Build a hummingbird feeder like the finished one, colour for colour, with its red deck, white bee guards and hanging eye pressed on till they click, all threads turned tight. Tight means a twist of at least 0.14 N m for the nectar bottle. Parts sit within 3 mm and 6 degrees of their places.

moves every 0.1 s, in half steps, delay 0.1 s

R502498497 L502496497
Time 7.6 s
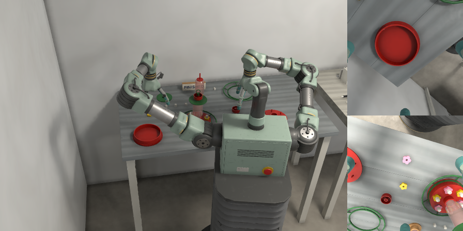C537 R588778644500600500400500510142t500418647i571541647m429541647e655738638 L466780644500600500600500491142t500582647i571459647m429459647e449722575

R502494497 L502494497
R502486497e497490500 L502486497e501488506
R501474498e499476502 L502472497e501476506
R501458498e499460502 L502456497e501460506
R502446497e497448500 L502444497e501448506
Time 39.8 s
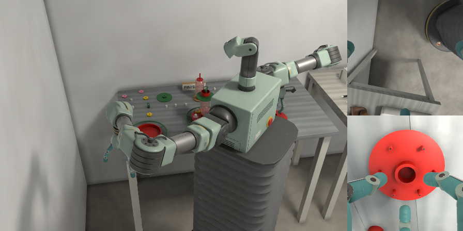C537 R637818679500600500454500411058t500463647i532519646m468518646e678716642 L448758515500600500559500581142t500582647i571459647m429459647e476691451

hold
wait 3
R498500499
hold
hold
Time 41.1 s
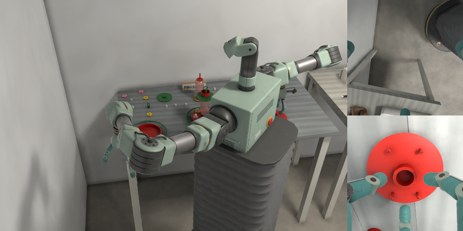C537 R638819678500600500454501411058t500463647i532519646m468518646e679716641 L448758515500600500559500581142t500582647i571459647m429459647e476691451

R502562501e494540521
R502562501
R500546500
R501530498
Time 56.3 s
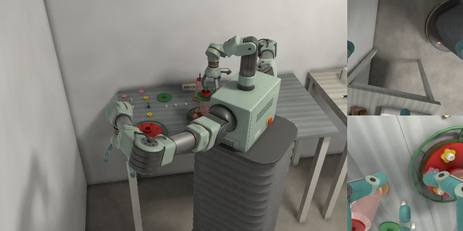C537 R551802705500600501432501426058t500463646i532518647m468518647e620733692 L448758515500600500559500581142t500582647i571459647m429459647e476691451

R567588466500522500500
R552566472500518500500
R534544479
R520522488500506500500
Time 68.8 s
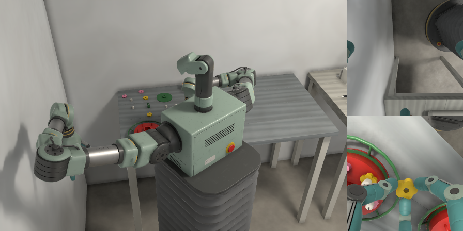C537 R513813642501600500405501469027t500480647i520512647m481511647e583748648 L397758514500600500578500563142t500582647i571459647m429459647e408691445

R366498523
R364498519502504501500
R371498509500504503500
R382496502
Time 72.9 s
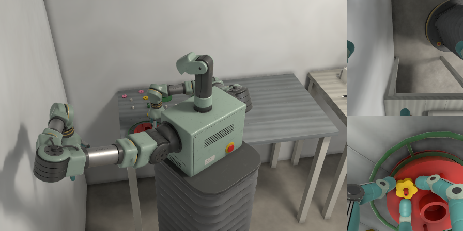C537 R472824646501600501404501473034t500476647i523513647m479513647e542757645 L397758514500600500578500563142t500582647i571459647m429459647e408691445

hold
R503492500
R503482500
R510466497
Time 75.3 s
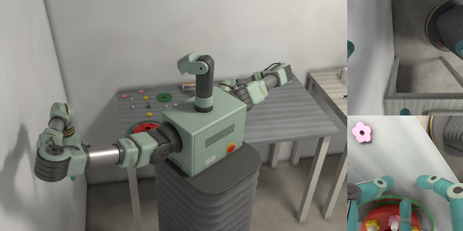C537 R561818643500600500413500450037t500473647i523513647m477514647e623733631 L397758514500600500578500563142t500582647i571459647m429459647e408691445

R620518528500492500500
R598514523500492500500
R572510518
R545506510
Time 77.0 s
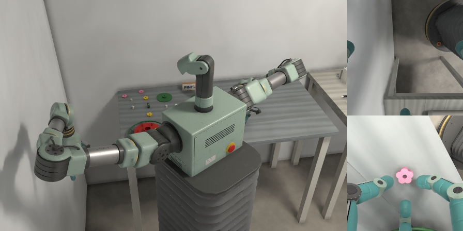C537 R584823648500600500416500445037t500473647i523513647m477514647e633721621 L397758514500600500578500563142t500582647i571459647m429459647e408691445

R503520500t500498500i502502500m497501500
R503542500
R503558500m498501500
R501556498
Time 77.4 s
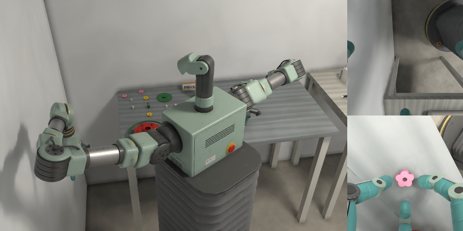C537 R584826648500600500416500445041t500471647i525514647m475514647e632723622 L397758514500600500578500563142t500582647i571459647m429459647e408691445

R500542500
R501526498
R501512498
hold
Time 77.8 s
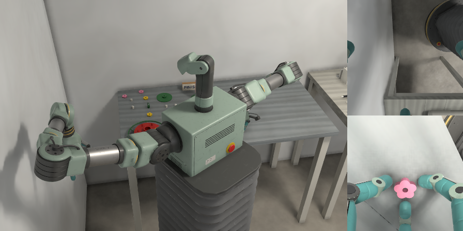C537 R584833649500600500416500445042t500471647i525515647m475515647e630727624 L397758514500600500578500563142t500582647i571459647m429459647e408691445

hold
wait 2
Rt500506500i496498500m504497500
hold
Rt500506500
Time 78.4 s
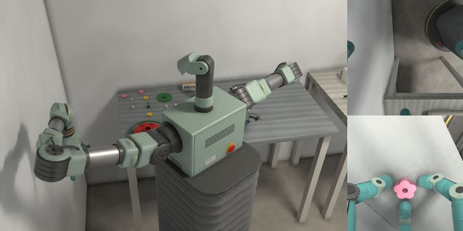C537 R584833648500600500416500445041t500472647i525514647m475514647e630727624 L397758514500600500578500563142t500582647i571459647m429459647e408691445

Rt500506500i496497500m505498500
Rt500506499i496497500m504498500
Rt500506499i496497500m504498500
Ri496498500m505497500
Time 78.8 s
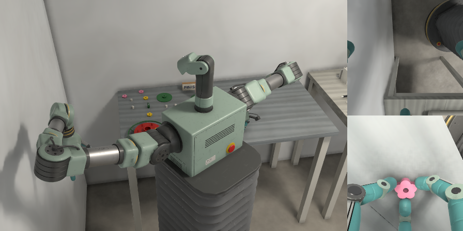C537 R584833649501600501416501445029t500479647i520512647m480512647e630727624 L397758514500600500578500563142t500582647i571459647m429459647e408691445

Rt500503499i496499499m504498499
Rt500504498i495498498m505498498
hold
R502500497
R502496497
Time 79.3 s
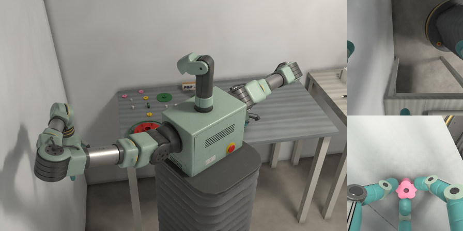C537 R584834649500600500416500445026t500480647i520511646m481511647e630727624 L397758514500600500578500563142t500582647i571459647m429459647e408691445

R501492498
R501484498
R491470495500498500500
R477454490500494500500
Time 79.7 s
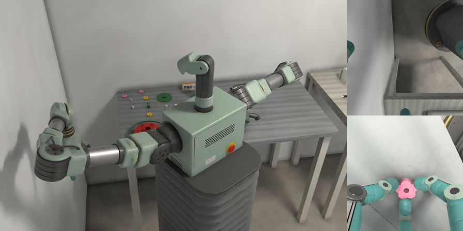C537 R584832648500600500416500445026t500481646i520511646m481511647e630727624 L397758514500600500578500563142t500582647i571459647m429459647e408691445

R452446480500490500500
R424448471500486500500
R397458463500484500500
R377468463500482500500
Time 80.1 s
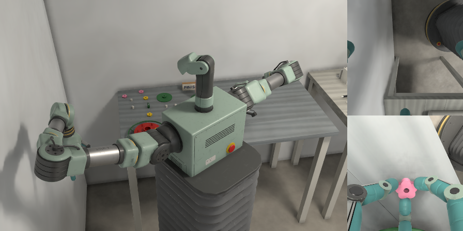C537 R576825645500600500420500440026t500481646i520511646m481511647e630726624 L397758514500600500578500563142t500582647i571459647m429459647e408691445

R367476465500482500500e429560559
R362480469500482500500
R361480473500482500500
R359480476500482500500
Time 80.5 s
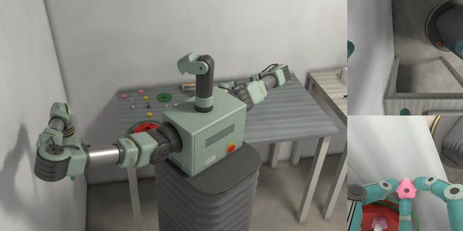C537 R554821640500600500426501433026t500481646i520511646m481511647e621735632 L397758514500600500578500563142t500582647i571459647m429459647e408690445

R359482479500480500500
R358482484500480500500
R359484486500480500500
R359486489500482500500
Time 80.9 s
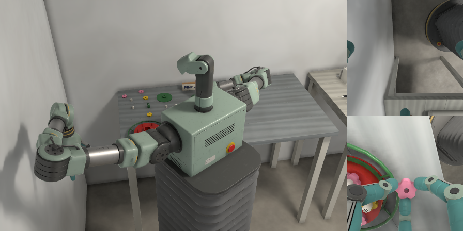C537 R531818637501600500434501425026t500481646i520511646m481511647e602744642 L397758514500600500578500563142t500582647i571459647m429459647e408691445

R358486491499482502500e355522537
R358488491499482502500e351514529
R358486491502480501500
R359486492502480501500
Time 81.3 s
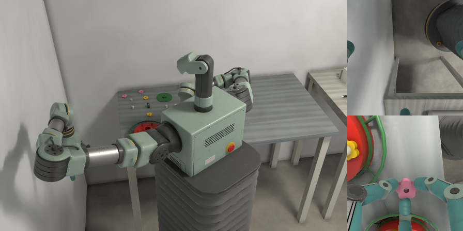C537 R508817636501600499442500419026t500481646i520511646m481511647e579749649 L397758514500600500578500563142t500582647i571459647m429459647e408691445

R359486492502480501500
R359486492500482500500
R365488489499482502500
R376488487499484502500
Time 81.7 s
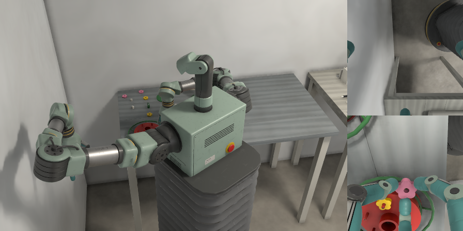C537 R484815635501600500451501413026t500481646i520511646m481511647e555749650 L397758514500600500578500563142t500582647i571459647m429459647e408691445

R399490490502486501500
R428492492502490501500
R458494495t500502499m505499498
hold
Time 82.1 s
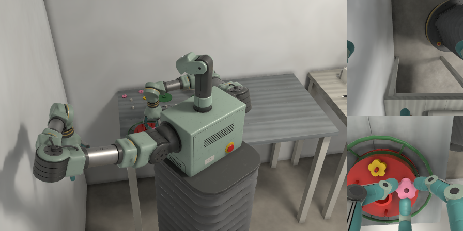C537 R467814633501600500458501409026t500481646i520511646m481511647e537748647 L396758514500600500578500563142t500582647i571459647m429459647e408691445

R496496499
hold
hold
hold
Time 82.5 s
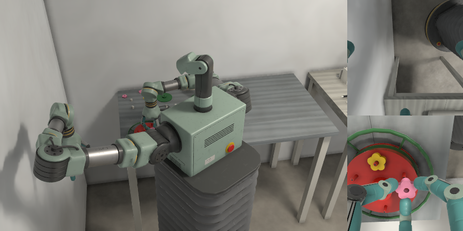C537 R466813633501600500459500409027t500480646i520511647m482511646e535748646 L397758514500600500578500563142t500582647i571459647m429459647e408691445

hold
hold
R506498499i495499498m504498498
R507498501
hold
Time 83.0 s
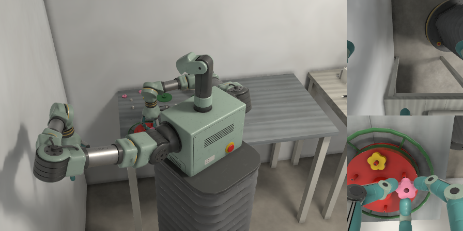C537 R466813633500600500459501409027t500480646i520511646m482511646e535748646 L397758514500600500578500563142t500582647i571459647m429459647e408691445

R504498501
hold
hold
R503508502
R505520504500502500500
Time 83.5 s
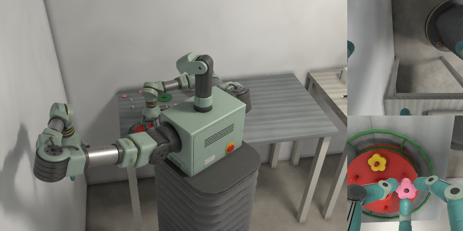C537 R466813633500600500459500409027t500480646i520512646m481511646e535748646 L397758514500600500578500563142t500582647i571459647m429459647e408691445

R505530504498504499500
R505532504
R503528502
R503524502499502502500
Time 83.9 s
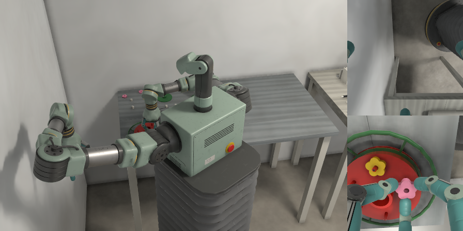C537 R466818634501600500457500410027t500480646i520512646m481511646e535750646 L397758514500600500578500563142t500582647i571459647m429459647e408691445

R503520500
R503518500
R503518500
R503520500
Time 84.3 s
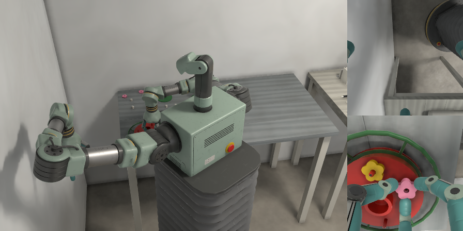C537 R466822634501600499456499410027t500480646i520512646m481511646e535753645 L397758514500600500578500563142t500582647i571459647m429459647e408691445

R503514500
hold
R503500500
Ri495497498
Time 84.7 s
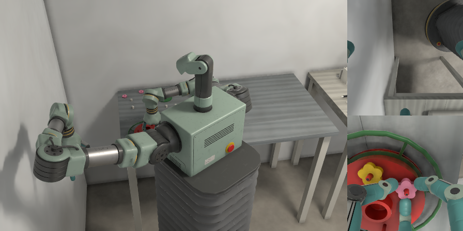C537 R466825634501600499456499410027t500480646i520512646m481511646e535755644 L397758514500600500578500563142t500582647i571459647m429459647e408691445

hold
hold
Rt500501500i497499499m502499499
Rt500501500i500501500m500500501
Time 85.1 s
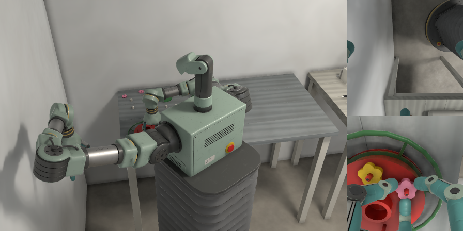C537 R466825634500600499456499410027t500480646i520511646m481511646e535755644 L397758514500600500578500563142t500582647i571459647m429459647e408691445

Rt500498500i501501500m499501500
Rt500497500i503502500m498502500
Rt500496500i503502500m497502500
Rm497502500
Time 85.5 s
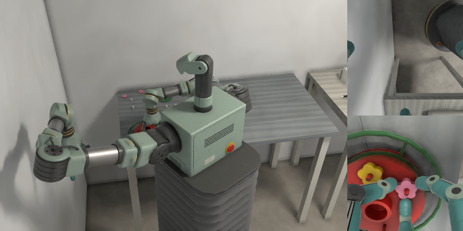C537 R466825634500600499456499410031t500478647i522513646m480512646e535755644 L397758514500600500578500563142t500582647i571459647m429459647e408691445

Rt500497500i501500500m498501500
Rt500497500m499500500
R503492500
R503482500
R503466500
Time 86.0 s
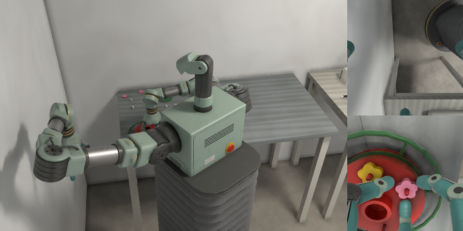C537 R466825634500600499456499410037t500474647i523513647m477513647e535755644 L397758514500600500578500563142t500582647i571459647m429459647e408691445

R503450500
R503444500
R504450498503500500500
R503462500
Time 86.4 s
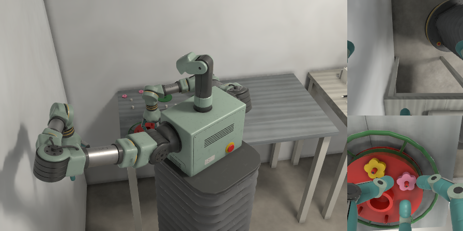C537 R466818634500600499456500410037t500473647i523513647m477513647e536751645 L397758514500600500578500563142t500582647i571459647m429459647e408691445

hold
hold
hold
hold
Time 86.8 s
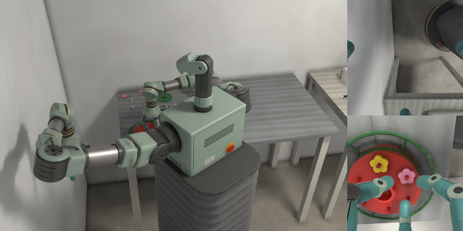C537 R466814634501600501456501410037t500473647i523513647m477513647e535748646 L397758514500600500578500563142t500582647i571459647m429459647e408691445

B500499502
B501498508
B503495518
B506491529
R503498500 B508488539
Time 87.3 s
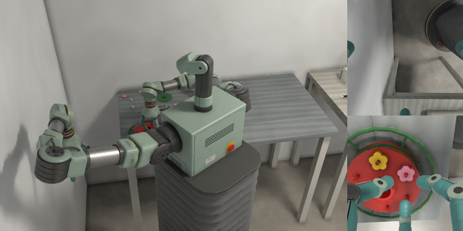C537 R465814634501600501458501409037t500473647i523513647m477513647e533748647 L397758512500600500577500564142t500582647i571459647m429459647e410691443

B509485548
B510483556
B512481563
B514479570
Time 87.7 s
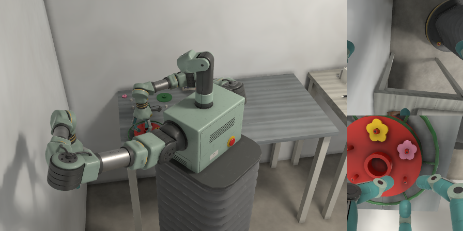C537 R453814631501600500470501405037t500473647i523513647m477513647e519748654 L401758502500600500568500574142t500582647i571459647m429459647e423690435

B515477576
B516476581
B516476585
B517475587
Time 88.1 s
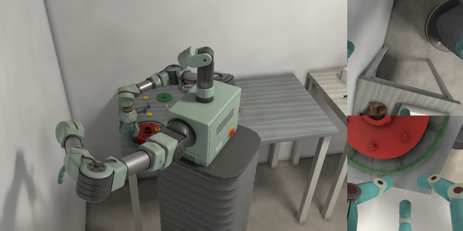C537 R434814624500600501491501400037t500473647i523513647m477513647e495748659 L411758487500600500551500586142t500582647i571459647m429459647e446691426

B517474588
B518474588
B517474587
B517475584
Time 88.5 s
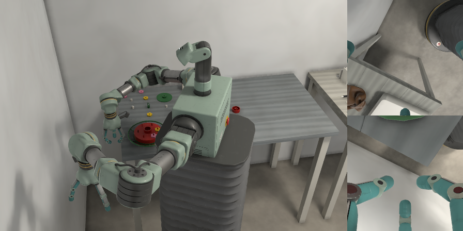C537 R416814610500600501515501401037t500473647i523513647m477513647e465748659 L426758472500600500529500596142t500582647i571459647m429459647e475691421

B515476580
B515478575
B513479570
B512481563
